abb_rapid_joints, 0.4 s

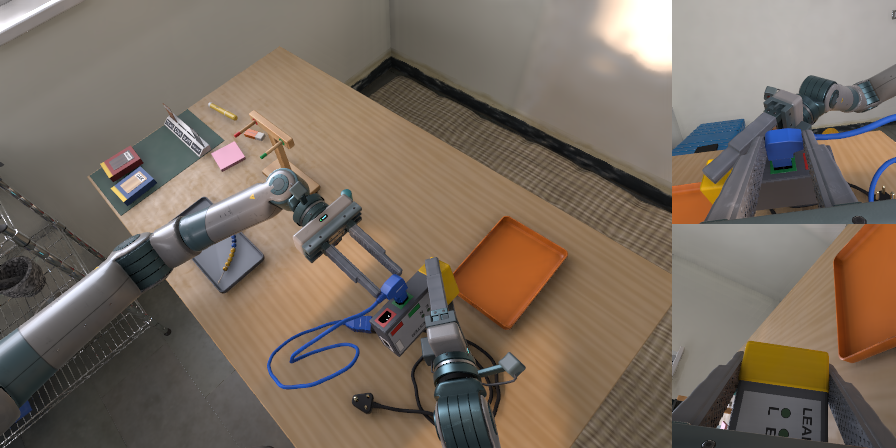R joints 43 43 -43 108 -134 37 89, 759 -154 866, 77 57 -29, -6 -39 -92, 82. L joints 64 19 -54 72 -49 63 -68, 677 -91 945, -17 -98 -11, -99 17 2, 41. Torso joints 557. Camera 451 -275 1588, 35 42 -84, 60 -79 -14
T_ROB_R: MoveAbsJ [43.2,43.0,-42.6,108.3,-134.3,36.9,89.3], vmax, fine, tool0;
T_ROB_R: g_MoveTo 82.1;
T_ROB_L: MoveAbsJ [63.5,19.2,-53.8,72.4,-48.7,62.6,-68.2], vmax, fine, tool0;
T_ROB_L: g_MoveTo 40.8;
Set_torso [556.8];

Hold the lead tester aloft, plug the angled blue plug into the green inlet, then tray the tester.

T_ROB_R: MoveAbsJ [43.6,43.0,-42.7,108.3,-133.8,37.5,89.5], vmax, fine, tool0;
T_ROB_R: g_MoveTo 72.1;
T_ROB_L: MoveAbsJ [62.8,18.8,-53.9,72.2,-48.9,62.3,-68.9], vmax, fine, tool0;
T_ROB_L: g_MoveTo 30.8;
